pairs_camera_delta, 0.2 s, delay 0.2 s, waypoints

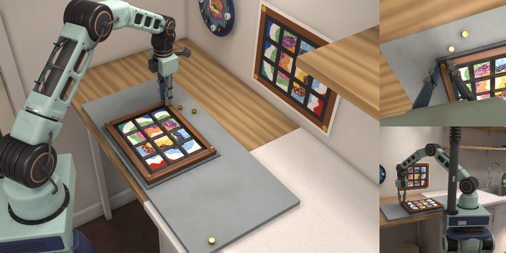R -85 -104 1550, 1 75 66, 54 55 -64, 25. Base. Camera 1000, 0 -76 -65

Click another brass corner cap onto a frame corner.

position x=+0 y=+0 z=+0 rotation rx=-0.4 ry=-0.7 rz=+0.1 grip=-2 | base forward=+0 left=+0 turn_left=+0.0
